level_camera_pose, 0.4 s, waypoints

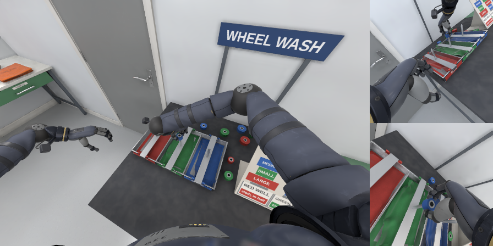R -28 568 386, 16 98 -7, 50 -2 87, 27, tips 16 25 124, 24 67 125, 7 66 125, -10 43 56, -22 42 51. L -402 549 325, 35 93 -5, -75 25 -61, 60, tips 15 -9 124, 21 -84 125, 4 -84 125, -13 -84 122, -27 -86 109. Base. Head -8 50. Camera 715, 0 77 64, 100 0 0
R493642347516598493550498587027t500500500i500500500m500500500r500500500l500500500 L400637331535593495425525439060t500500500i500500500m500500500r500500500l500500500 B500500500 E500500

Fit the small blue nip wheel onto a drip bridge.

R493644347516598493550498587012t501513497i499492498m500495498l501499501 Lr500501500l500501501
